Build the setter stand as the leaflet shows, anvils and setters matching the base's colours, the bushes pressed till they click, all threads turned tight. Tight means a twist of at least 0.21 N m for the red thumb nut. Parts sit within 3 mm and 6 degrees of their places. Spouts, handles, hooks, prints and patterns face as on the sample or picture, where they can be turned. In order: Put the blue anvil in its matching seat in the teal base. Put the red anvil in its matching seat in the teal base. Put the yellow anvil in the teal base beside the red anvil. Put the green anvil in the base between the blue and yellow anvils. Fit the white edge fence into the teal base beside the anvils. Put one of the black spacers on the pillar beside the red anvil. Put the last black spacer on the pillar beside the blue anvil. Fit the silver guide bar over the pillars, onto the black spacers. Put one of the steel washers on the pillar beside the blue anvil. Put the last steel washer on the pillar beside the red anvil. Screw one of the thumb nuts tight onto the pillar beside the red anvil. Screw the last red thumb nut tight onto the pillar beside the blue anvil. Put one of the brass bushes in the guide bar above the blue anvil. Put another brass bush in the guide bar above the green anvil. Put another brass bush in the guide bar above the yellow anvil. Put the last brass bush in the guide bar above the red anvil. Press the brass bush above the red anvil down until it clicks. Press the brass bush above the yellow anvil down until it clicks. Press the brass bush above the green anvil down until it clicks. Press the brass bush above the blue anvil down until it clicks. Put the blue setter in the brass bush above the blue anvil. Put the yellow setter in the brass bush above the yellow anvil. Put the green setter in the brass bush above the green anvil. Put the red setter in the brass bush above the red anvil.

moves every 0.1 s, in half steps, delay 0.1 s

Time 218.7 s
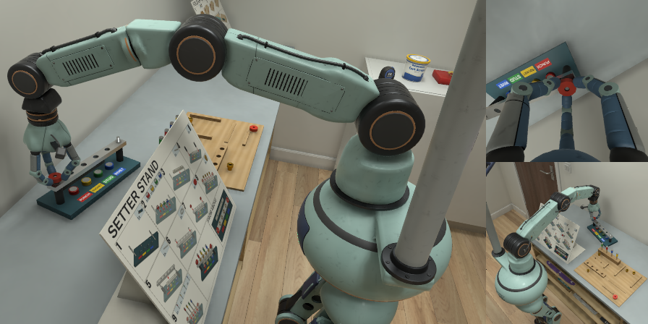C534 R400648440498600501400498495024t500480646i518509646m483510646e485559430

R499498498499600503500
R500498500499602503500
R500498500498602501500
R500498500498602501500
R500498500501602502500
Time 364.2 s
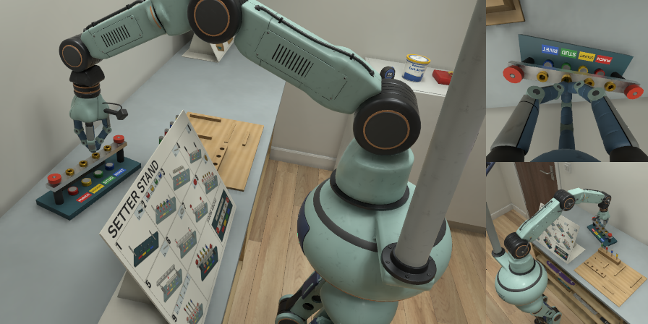C534 R415645470498600500427499432000t500496645i503504646m494503646e492546445

R500510500t500530475i464478459m537480460
R502512499t500524481i469481468m532483469
R502516499t500519486i475484477m526486477
R500516500t500513491i482488485m519490485
R500518500t500507495i489492492m511494492
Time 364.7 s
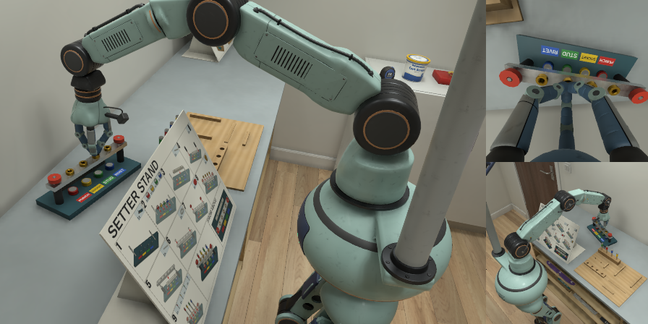C534 R415647470498600500427499432000t500495645i504504646m494503645e492548446

R500524500t500522484i473483474m528485475
R500528500t500535469i461476449m541478451
R500530500t500538464i458474441m543476443
R500532500t500498503i502499503m500501503
Rt500497503m500501503
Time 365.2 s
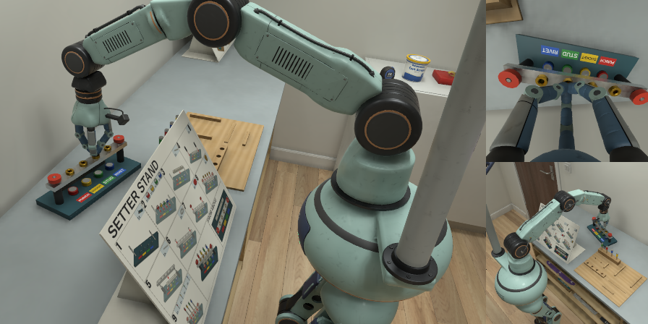C534 R415648470498600500427499432000t500496643i503504644m494502644e491549446

Rt500498503i501498503
Rt500501501i500498501m502500501
Rm503500501
R500528500t500501501i502499501
R500518500t500512493i484488488m518491489
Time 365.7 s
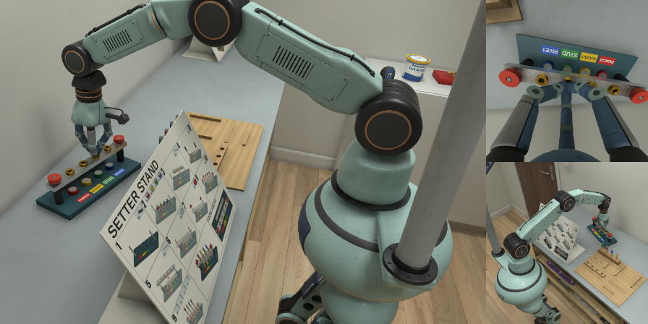C534 R415647470497600500427498432000t500494646i504505646m493503646e491548446

R500506500t500527479i466478465m535481466
R500494500t500539463i457473439m544476441
R506482508t500538463
R513476523t500537464i459473441
R518484534
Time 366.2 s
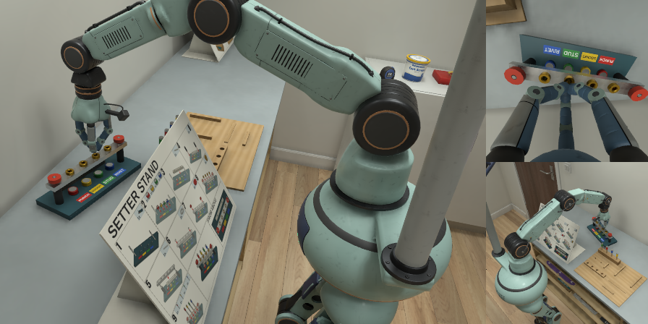C534 R416645471498600500427499432000t500497644i500506645m492501646e492547446

R519496540t500535466i463471443
R516504534t500518482i487474472m532497466
R512510521t500513489i496477485m526501478
R507512510t500513489i495476483m528501474
R503512503t500477517i534499522m492523515
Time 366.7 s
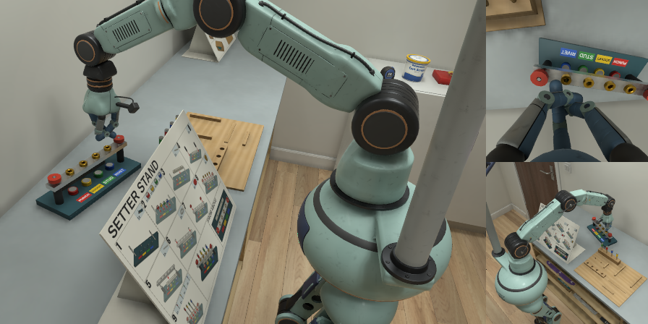C534 R420644479498600500427499432032t500519629i470504624m505479632e494545450

R501512502t500476517i534499522
R500512500t500477515
R500514500m500521507
R500516500m504515503
R500516500
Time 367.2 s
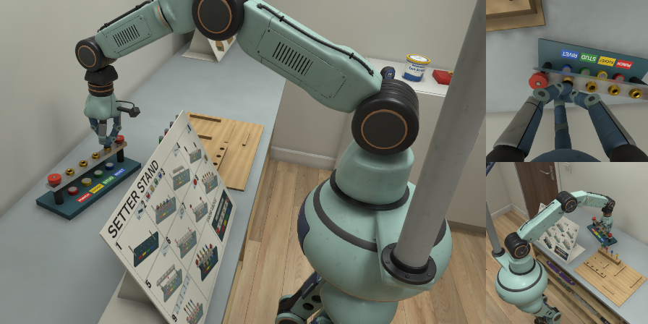C534 R420648480498600500427499432004t500501643i487506639m490489646e494547451

R502520499
R502524499i517497507
R502526499t500499500i510492503m513507496
Rt500518487i487479481m537493471
R500526500t500532469i474471453m549486438
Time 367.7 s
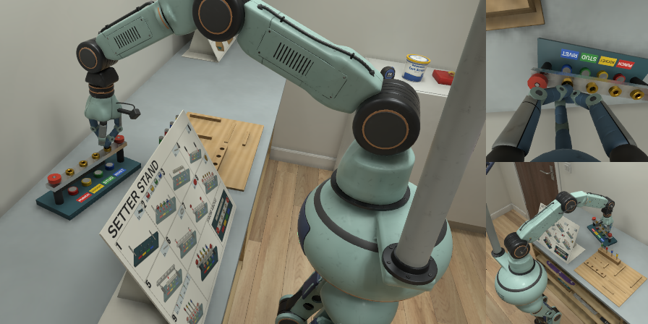C534 R420648480498600500427499432004t500503641i487507638m492490645e494547451

Rt500531470i475471455m546488442
Rt500527476i480471464m540494454
Rt500478516i534499524m489523516
Rt500474519
hold
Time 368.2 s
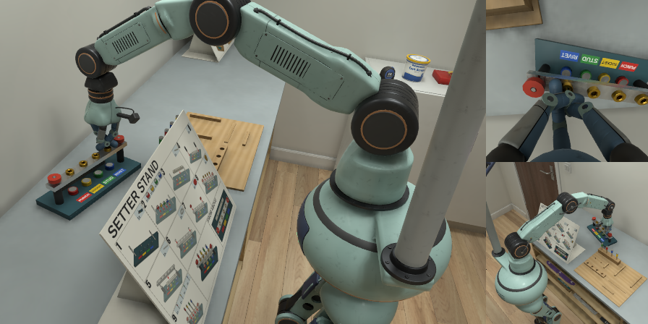C534 R420652479499600500427499432035t500522629i469502625m506478632e493549451

R503502503
R506506504
hold
hold
R506520504
R506530504
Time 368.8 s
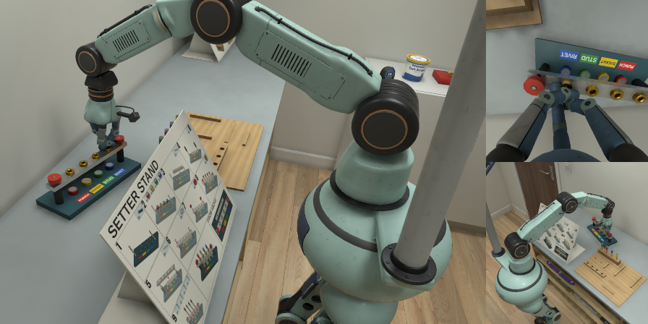C534 R419651479498600500427499432022t500514636i476504633m498481639e493548451

R506532504
hold
hold
R506520504t500481511i526502514m495517508
R506510504t500477511i529504514m492519508
R506500504t500472511i533507514m488521508
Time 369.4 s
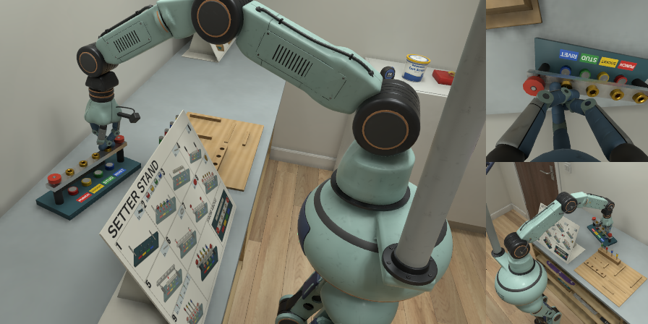C534 R419651479497600500427498432022t500514636i476505632m498481638e493548451

R507488506t500471511i535508514m486523508
R507482506
R503480503t500485506m496512503
R501478502t500491503i511497503m501508501
R500480500t500498501i505496502
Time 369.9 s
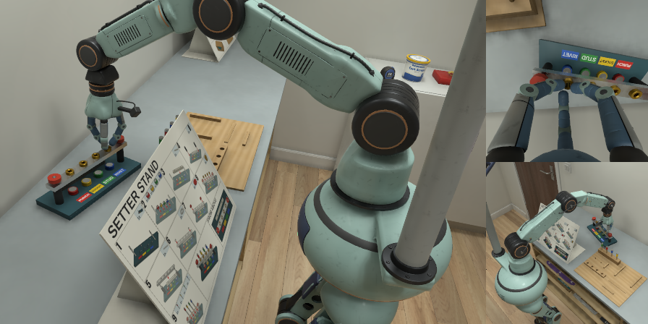C534 R420647480498600500427499432014t500486646i509512645m484503646e494546451

R500490500i503497501
hold
hold
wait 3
R499502498
hold
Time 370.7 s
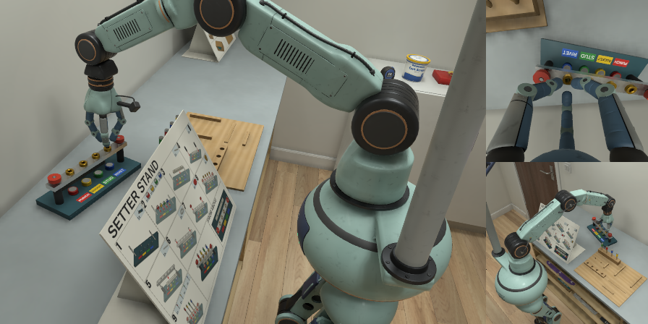C534 R420644480499600500427499432016t500483647i514508647m486508647e495544451

hold
R500502500
hold
Rt500506500i495497500m504497500
hold
Rt500506500i495497500m505497500
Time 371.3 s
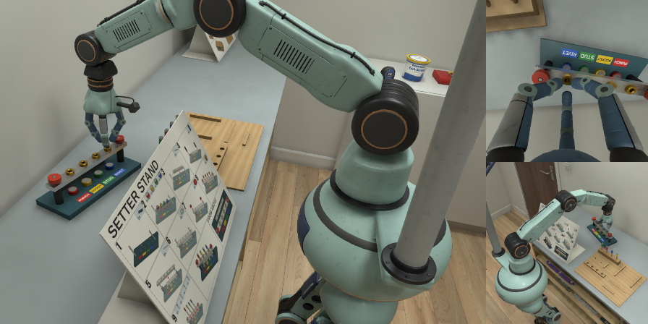C534 R420644479499600500427499432016t500484647i514508647m486508647e494545450

Rt500506500i495497500m505498500
Rt500506500i495497500m505498500
Ri495497500m505497500
Rt500507496i492495495m508495495
R502504499t500506497i493496496m507496496
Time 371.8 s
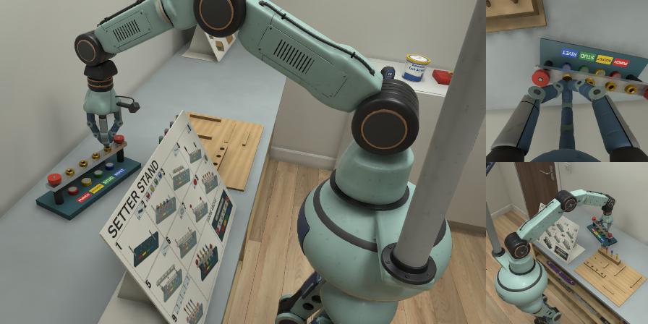C534 R420644479499600500427499432000t500493648i507504648m493505648e494545450

R502508499t500506497
R500508500
R500508500499500498500
R500510500
R500514500
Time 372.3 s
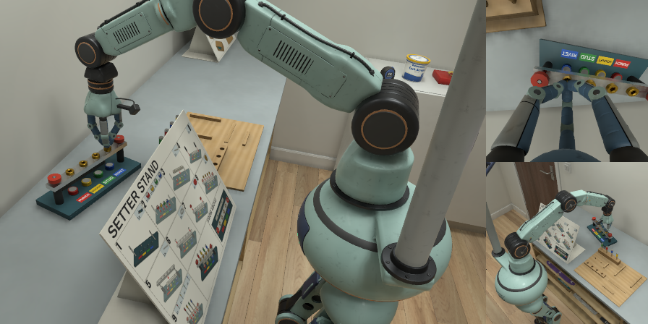C534 R420645479499600500427499432000t500494647i506504648m494504647e494546451

R500516500
R500520500t500513493i484491490m515491490
R500526500t500529479i466480468m533480469
R500530500t500540463i456474442m544474443
R498532501t500541460i455473437m544474438
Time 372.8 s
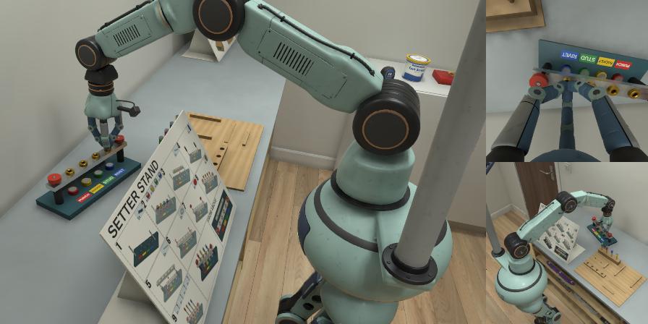C534 R420647479499600500427499432000t500494647i506504647m494504647e494547451

R499534503t500540461i456474439m543474439
Rt500540462m543474440
hold
hold
R499522503t500536468i458475448m540475448
R499512503t500518486i474484476m525484476
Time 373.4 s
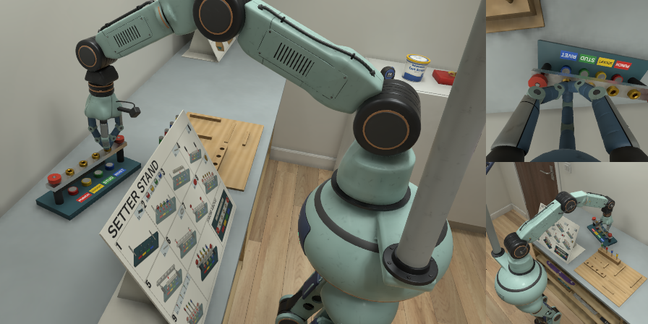C534 R420647479499600500427499432000t500496645i505504646m496504646e494547451

R499500503t500493499i502500497m498500497
R499490503t500484501i513507501m487507501
R502478504
R506474504500498500500m490506502
R514472511500496500500
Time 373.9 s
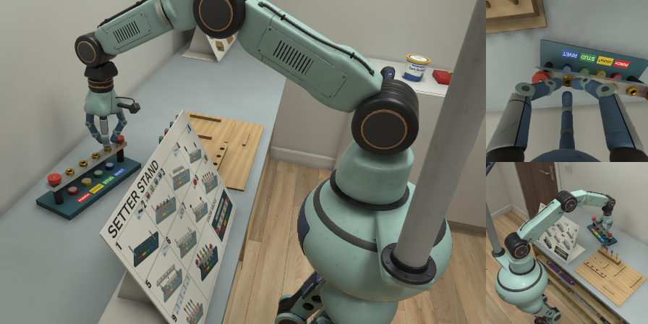C534 R421644480499600500427499432020t500481646i515509646m485509646e494546451

R525472521500496500500t500499500
R540470534500496500500
R552474542500496500500
R561476551500496500500
R569478558499496498500
